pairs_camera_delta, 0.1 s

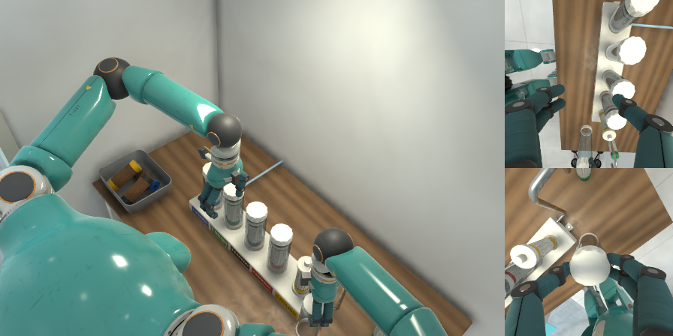R 140 303 970, -3 67 74, 4 74 -67, 47, tips 0 -31 144, 12 33 146, -12 32 146. L -65 81 1061, -4 67 74, 74 -48 47, 70, tips 0 44 146, 12 -43 147, -12 -43 146. Base. Camera 1128, 4 -68 -73

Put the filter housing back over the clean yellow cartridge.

R: position x=+2 y=-22 z=-10 rotation rx=+1.0 ry=-18.0 rz=-19.4 grip=-15 thumb thumb_x=+0 thumb_y=+40 thumb_z=-19 index index_x=+0 index_y=-34 index_z=-11 middle middle_x=+0 middle_y=-35 middle_z=-12 | L: position x=+0 y=+0 z=+0 rotation rx=+0.1 ry=+0.0 rz=+0.0 grip=+1 thumb thumb_x=+0 thumb_y=+0 thumb_z=+0 index index_x=+0 index_y=+0 index_z=+0 middle middle_x=+0 middle_y=+0 middle_z=+0 | base forward=+0 left=+0 turn_left=+0.0
